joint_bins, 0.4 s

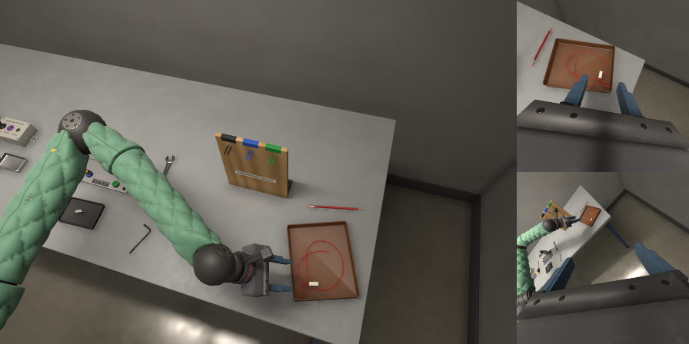R joints 84 43 -49 105 -72 75 16, 747 -86 437, 17 78 -60, 80 -46 -37, 110. L joints -37 96 37 125 -126 62 56, 710 539 157, 69 18 -70, 16 -98 -9, 53. Torso joints 571. Camera 745 319 1038, -15 49 -86, 98 17 -7

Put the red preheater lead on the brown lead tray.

128 128 128 128 128 128 128 255 142 123 135 133 146 146 137 122 128
